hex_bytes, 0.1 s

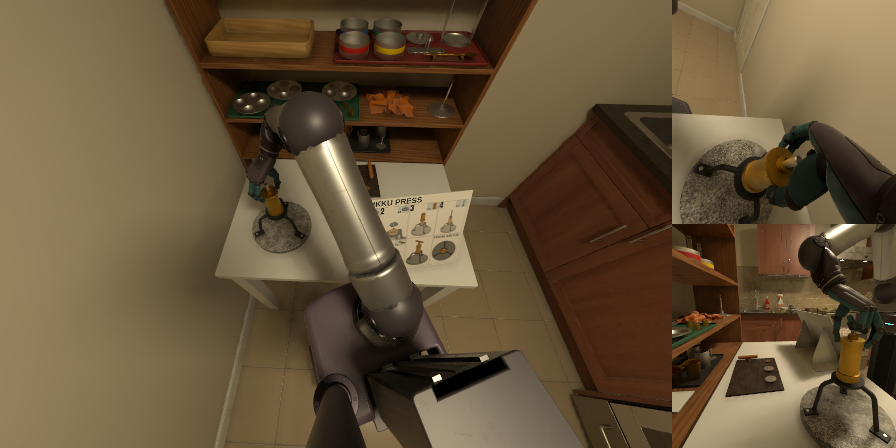R -228 598 489, 0 100 0, -67 0 -75, 54, tips 15 11 124, 24 81 125, 6 80 126, -10 40 66, -22 39 60. Base. Camera 834, 0 86 52, 100 0 0

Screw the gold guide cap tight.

8008008008008008009DB80D8707E77FD7CC7FA8007C37F28007FF7ED8067FF7E2800800800
